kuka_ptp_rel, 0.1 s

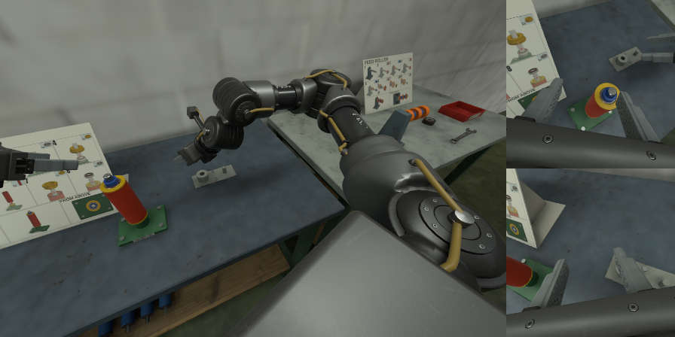R joints 93 42 -85 124 -68 -38 -35, 597 -184 189, 73 24 -64, 32 -95 0, 59. L joints 94 33 -65 103 -69 -4 -74, 606 78 301, 43 -61 -67, -82 -57 0, 70. Torso joints 747. Base. Head -39 44. Camera 113 -52 567, 56 -46 -69, -63 -77 0

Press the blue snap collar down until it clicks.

R: PTP_REL {A1 -0.06, A2 0.06, A3 -0.02, A4 0.14, A5 0.02, A6 -0.12, A7 0.04}
L: PTP_REL {A1 1.25, A2 0.38, A3 -0.47, A4 -4.46, A5 -0.30, A6 2.56, A7 -3.74}
